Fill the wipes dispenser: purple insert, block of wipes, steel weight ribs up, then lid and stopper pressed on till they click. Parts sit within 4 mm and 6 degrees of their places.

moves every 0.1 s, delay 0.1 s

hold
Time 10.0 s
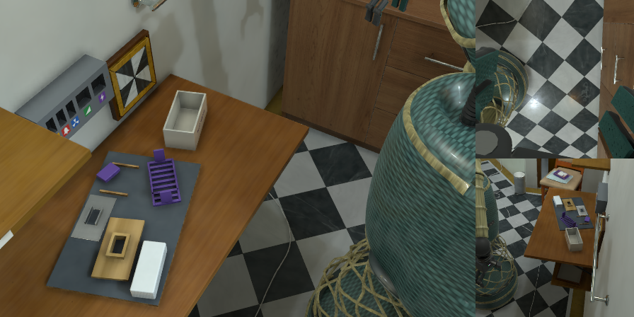C549 R618733599500600500579500562112e610606501

Re507497502
Re517493504
Re523491505
Re521492505
hold
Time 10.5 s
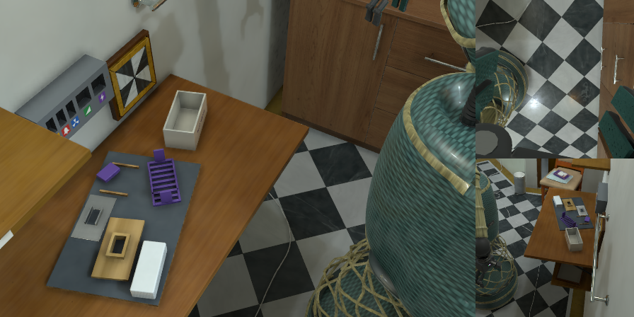C549 R619733599500600500579500561112e616604502

hold
hold
B500500504
B500500512
B500500523
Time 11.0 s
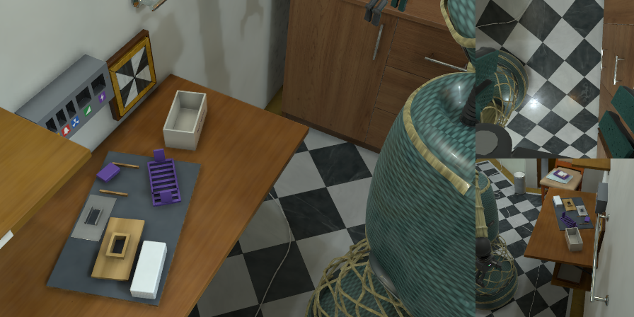C549 R617733599499600500578500562112e619603503

R498499499 B500500534
B500500544
B500500552
R499500500 B500500560
B500500566
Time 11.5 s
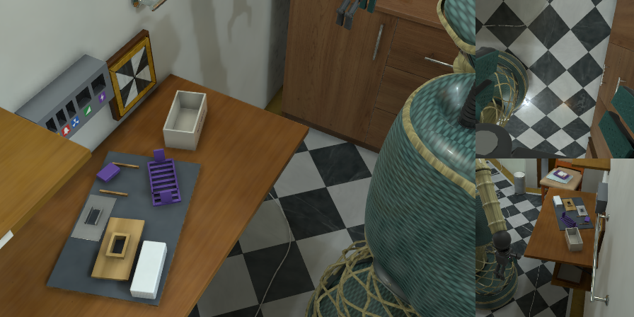C549 R590733594499600500567500574112e609603500

R499500499 B500500572
R499500499 B500500575
B500500578
B500500578
B500500576
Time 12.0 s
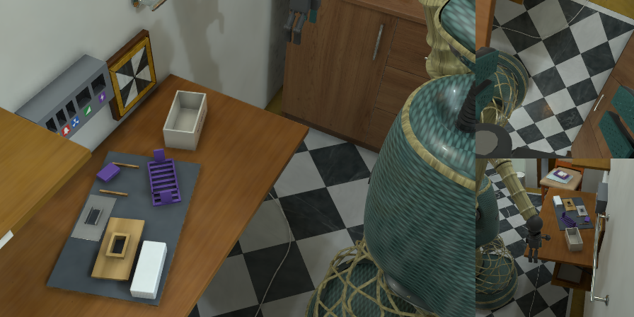C549 R546733576500600500544500590112e590603491

B500500573
B500500570
B500500565
B500500557
R501499500 B500500549
